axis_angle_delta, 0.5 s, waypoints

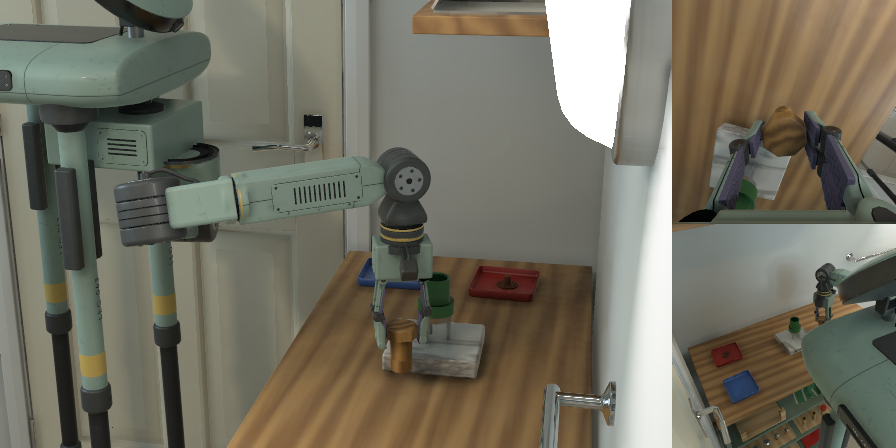R 663 -179 103, 0 0 -100, -93 -37 0, 49. Base. Camera 1030 -1640 776, -29 90 -32, 95 30 -1

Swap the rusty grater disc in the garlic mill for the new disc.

position: 0.7 4.8 10.4; rotation: 0.69 0.71 -0.13 0.1; gripper: 3.8
base: 0.0 0.0 0.0
